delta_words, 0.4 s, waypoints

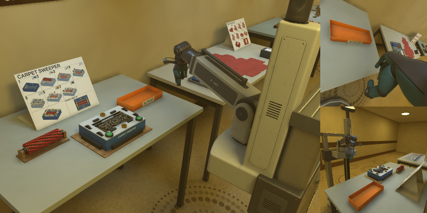R 147 686 1523, 11 97 -19, -5 20 98, 20, tips 16 21 106, 17 76 106, 7 36 86, -9 31 78, -18 32 70. Base. Camera 912, 4 48 88, 100 -8 0

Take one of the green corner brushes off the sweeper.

R left 107 down 72 near 71 tipaway 8 cw 23 tipright 1 open 3t500498500i500502499m500501500r500500500l500500501 B500500500
